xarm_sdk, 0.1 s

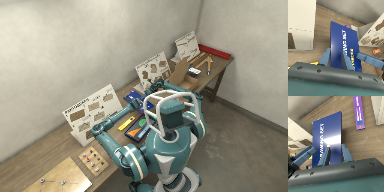R 565 -201 127, 41 46 -78, 30 -88 -36, 35. L 552 -85 124, 68 -30 -67, -7 -94 34, 35. Base. Camera -339 405 1112, 62 -42 -67, -56 -83 0
right.set_servo_cartesian([565.3, -200.7, 126.6, -155.1, -30.2, 5.7])
right.set_gripper_position(274)
left.set_servo_cartesian([551.7, -84.6, 124.0, 152.9, -41.1, 14.0])
left.set_gripper_position(272)
base.move(0.0, 0.0, 0.0)

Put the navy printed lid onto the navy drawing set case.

right.set_servo_cartesian([564.5, -197.1, 126.9, -154.4, -30.1, 5.8])
right.set_gripper_position(266)
left.set_servo_cartesian([551.0, -87.7, 124.9, 152.2, -41.0, 14.0])
left.set_gripper_position(265)
base.move(0.0, -0.2, 0.0)
